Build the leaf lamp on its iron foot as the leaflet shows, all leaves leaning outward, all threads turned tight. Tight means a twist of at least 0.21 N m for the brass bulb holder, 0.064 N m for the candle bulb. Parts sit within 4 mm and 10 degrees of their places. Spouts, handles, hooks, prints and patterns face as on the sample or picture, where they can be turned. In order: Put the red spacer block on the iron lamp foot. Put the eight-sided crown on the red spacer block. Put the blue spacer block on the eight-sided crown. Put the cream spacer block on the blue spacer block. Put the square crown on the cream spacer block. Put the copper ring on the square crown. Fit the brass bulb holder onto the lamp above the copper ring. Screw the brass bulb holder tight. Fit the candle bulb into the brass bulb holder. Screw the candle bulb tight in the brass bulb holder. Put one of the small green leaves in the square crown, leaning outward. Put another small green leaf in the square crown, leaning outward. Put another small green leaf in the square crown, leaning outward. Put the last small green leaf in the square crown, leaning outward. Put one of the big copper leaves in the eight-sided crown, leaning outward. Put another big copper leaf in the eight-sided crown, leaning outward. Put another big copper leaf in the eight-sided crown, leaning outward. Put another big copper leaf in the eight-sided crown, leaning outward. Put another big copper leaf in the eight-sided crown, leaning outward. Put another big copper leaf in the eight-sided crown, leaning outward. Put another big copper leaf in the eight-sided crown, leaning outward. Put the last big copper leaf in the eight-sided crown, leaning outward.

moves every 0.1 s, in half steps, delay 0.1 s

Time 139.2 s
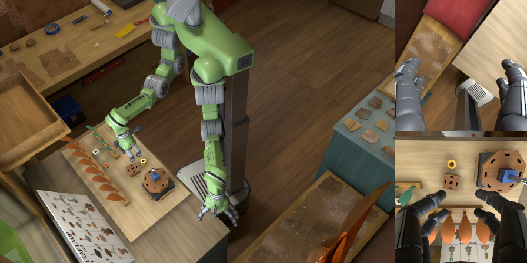C553 R397830471501600499569499427046t518469647i518531647m482531646r482469646e431789537 L499837391501598480402505521126t518574647i518426647m482426647r482574647e495800477

R400514558
R400516558
R400518558500498503500
R400522558
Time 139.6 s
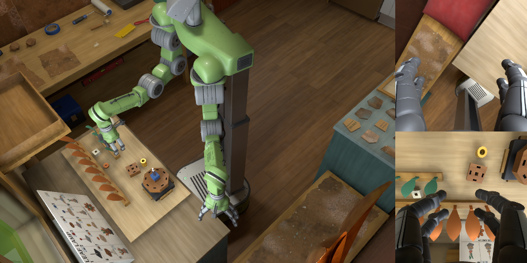C553 R376833483499600499569499428046t518469647i518531647m482531646r482469646e424792541 L499837391501598480402505521126t518574647i518426647m482426647r482574647e495800477

R401528557497498503500
R404536554
R411552550
R420566544501500501500
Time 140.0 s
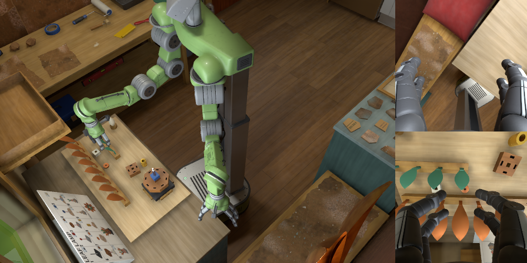C553 R356839494499600498570499429046t518469647i518531647m482531646r482469646e414795543 L499837391501598480402505521126t518574647i518426647m482426647r482574647e495800477

R439576536503500500500
R456578527503500500500
R475574517503500500500
R486566511
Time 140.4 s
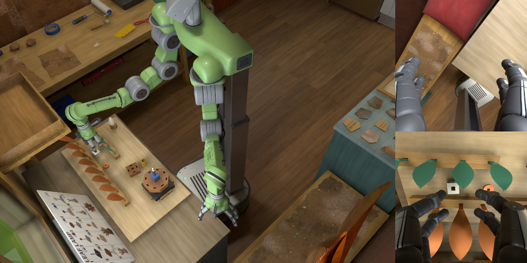C553 R342854501501600499571499429046t518469647i518531647m482531646r482469646e406799544 L499837391501598480402505521126t518574647i518426647m482426647r482574647e495800477

R494560509503500500500
R496554507
R499534504500500500500
hold
